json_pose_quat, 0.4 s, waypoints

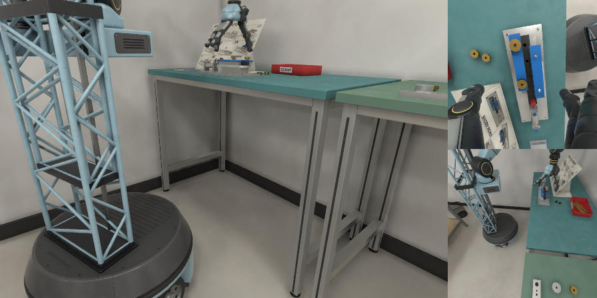R 620 -180 976, 0 -1 -100, -86 51 0, 152, tips 0 -90 176, 30 123 158, 0 88 178, -30 121 161. Base. Camera -510 -825 951, 80 49 -35, 53 -85 1
{"arm": {"position": [0.620, -0.180, 0.976], "rotation": [0.002, 0.496, -0.868, 0.002], "gripper": 0.152, "thumb": [0.000, -0.090, 0.176], "index": [0.030, 0.123, 0.158], "middle": [0.000, 0.088, 0.178], "ring": [-0.030, 0.121, 0.161]}, "base": [0.000, 0.000, 0.000]}

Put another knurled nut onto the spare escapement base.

{"arm": {"position": [0.656, -0.230, 0.982], "rotation": [0.002, 0.664, -0.748, 0.003], "gripper": 0.126, "thumb": [0.000, -0.076, 0.176], "index": [0.030, 0.125, 0.157], "middle": [0.000, 0.071, 0.178], "ring": [-0.030, 0.124, 0.157]}}
